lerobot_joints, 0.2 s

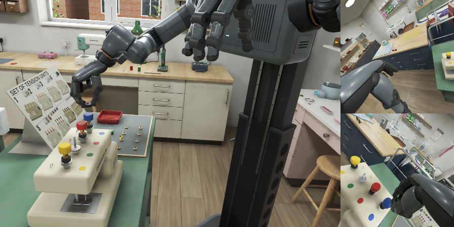R joints 24 51 -40 115 18 -83 73, 574 -233 290, 0 0 -100, 93 -37 0, 14, tips 17 30 123, 25 61 125, 6 61 124, -14 42 57. L joints 37 67 -12 127 61 -95 48, 549 258 542, 0 0 -100, -100 0 0, 96, tips 17 13 122, 29 -106 123, 6 -107 125, -18 -107 121. Torso joints 865. Camera 858 515 597, -59 -70 -40, -78 62 6
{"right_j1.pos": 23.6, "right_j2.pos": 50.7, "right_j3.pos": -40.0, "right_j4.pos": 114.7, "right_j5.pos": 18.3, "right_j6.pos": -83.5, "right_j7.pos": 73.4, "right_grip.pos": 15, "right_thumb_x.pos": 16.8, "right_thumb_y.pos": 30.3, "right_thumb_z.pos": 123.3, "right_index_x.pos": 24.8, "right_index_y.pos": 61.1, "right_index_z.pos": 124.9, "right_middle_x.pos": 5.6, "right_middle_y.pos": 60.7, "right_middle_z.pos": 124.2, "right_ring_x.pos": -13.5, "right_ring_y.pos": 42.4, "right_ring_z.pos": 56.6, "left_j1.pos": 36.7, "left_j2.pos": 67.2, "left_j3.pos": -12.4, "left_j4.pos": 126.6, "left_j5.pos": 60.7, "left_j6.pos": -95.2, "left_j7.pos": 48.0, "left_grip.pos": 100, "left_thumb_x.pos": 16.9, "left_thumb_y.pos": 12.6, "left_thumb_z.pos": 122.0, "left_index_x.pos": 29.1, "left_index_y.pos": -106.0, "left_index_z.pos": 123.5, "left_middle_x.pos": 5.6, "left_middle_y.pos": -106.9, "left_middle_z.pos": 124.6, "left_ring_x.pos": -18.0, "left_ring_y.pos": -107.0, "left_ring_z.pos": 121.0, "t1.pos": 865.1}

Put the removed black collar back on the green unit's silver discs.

{"right_j1.pos": 31.2, "right_j2.pos": 43.0, "right_j3.pos": -43.9, "right_j4.pos": 106.5, "right_j5.pos": 16.9, "right_j6.pos": -84.8, "right_j7.pos": 74.0, "right_grip.pos": 0, "right_thumb_x.pos": 17.9, "right_thumb_y.pos": 39.5, "right_thumb_z.pos": 121.1, "right_index_x.pos": 24.8, "right_index_y.pos": 55.8, "right_index_z.pos": 123.5, "right_middle_x.pos": 5.6, "right_middle_y.pos": 56.2, "right_middle_z.pos": 122.5, "right_ring_x.pos": -13.4, "right_ring_y.pos": 42.1, "right_ring_z.pos": 56.6, "left_j1.pos": 36.7, "left_j2.pos": 67.2, "left_j3.pos": -12.4, "left_j4.pos": 126.6, "left_j5.pos": 60.8, "left_j6.pos": -95.2, "left_j7.pos": 48.0, "left_grip.pos": 100, "left_thumb_x.pos": 16.8, "left_thumb_y.pos": 12.6, "left_thumb_z.pos": 122.0, "left_index_x.pos": 29.1, "left_index_y.pos": -106.0, "left_index_z.pos": 123.5, "left_middle_x.pos": 5.6, "left_middle_y.pos": -106.9, "left_middle_z.pos": 124.6, "left_ring_x.pos": -18.0, "left_ring_y.pos": -107.0, "left_ring_z.pos": 121.0, "t1.pos": 865.2}
